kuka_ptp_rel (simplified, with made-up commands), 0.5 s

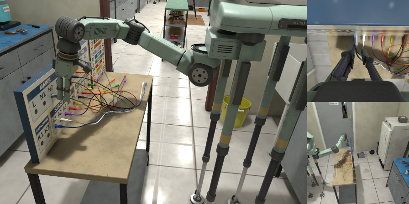R joints 18 111 -81 86 100 -96 70, 747 256 979, 20 0 -98, 1 -100 0, 19. Torso joints 595. Base. Camera 362 1020 1410, 7 -87 -49, -99 -10 4

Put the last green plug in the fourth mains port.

PTP_REL {A1 9.02, A2 4.08, A3 6.58, A4 9.81, A5 6.19, A6 -3.81, A7 12.04}
SET_base({forward -0.3, left 0.0, turn_left 0.06})
